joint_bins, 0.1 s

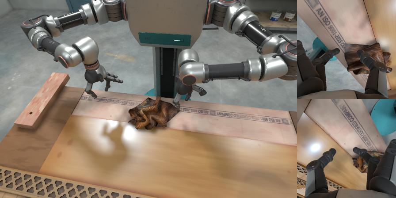R joints 85 58 -83 119 -91 94 98, 426 -254 828, 1 0 -100, -80 60 -1, 45, tips 0 -38 146, 23 102 130, 0 25 147, -23 102 130. L joints 89 37 -98 121 -95 84 50, 385 129 775, 1 0 -100, 82 -57 0, 45, tips 0 37 145, 23 -103 129, 0 -25 147, -23 -103 129. Torso joints 539. Base. Camera 957 118 1456, -63 -17 -76, -20 98 -6

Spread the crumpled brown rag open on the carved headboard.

128 128 128 128 128 128 127 64 128 131 127 128 128 128 128 128 128 128 128 128 128 127 128 128 128 128 129 64 128 126 128 128 128 128 128 128 128 128 128 128 128 128 128 128
